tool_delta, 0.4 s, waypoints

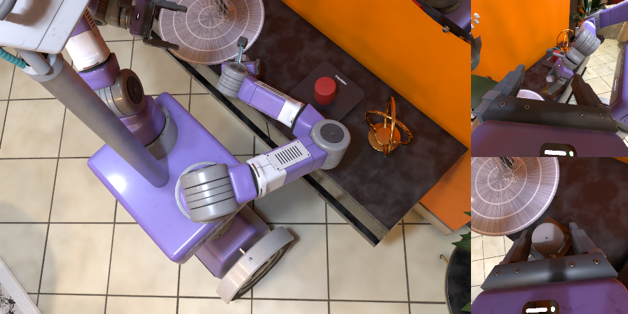R -155 1338 747, 4 77 64, 100 0 -7, 76. L -310 1145 763, 95 23 -19, -25 29 -92, 94. Camera 1395, -13 94 32, 99 13 0

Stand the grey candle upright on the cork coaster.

R496500432 L500500500
